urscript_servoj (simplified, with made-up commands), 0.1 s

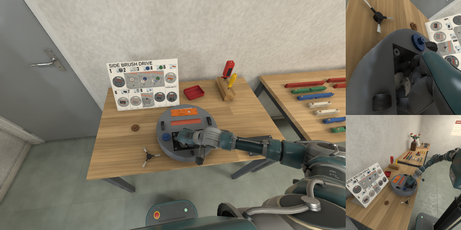R joints 33 59 -75 113 35 -30 5, 419 -114 816, 19 -3 -98, 50 86 7, 13, tips 17 27 106, 18 67 108, 7 44 69, -10 40 60, -22 40 55. Torso joints 780. Base. Camera 125 -15 1493, 58 -8 -81, -14 -99 0
servoj([0.5830, 1.0291, -1.3126, 1.9787, 0.6137, -0.5168, 0.0828])
rq_move(220)
set_thumb([0.017, 0.027, 0.106])
set_index([0.018, 0.067, 0.108])
set_middle([0.007, 0.044, 0.069])
set_ring([-0.010, 0.040, 0.060])
set_little([-0.022, 0.040, 0.055])
set_torso([0.780])
set_base([0.000, 0.000, 0.0000])

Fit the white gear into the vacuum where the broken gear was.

rq_move(219)
set_thumb([0.017, 0.027, 0.107])
set_index([0.018, 0.066, 0.108])
set_middle([0.007, 0.044, 0.071])
set_ring([-0.010, 0.040, 0.065])
set_little([-0.022, 0.040, 0.057])
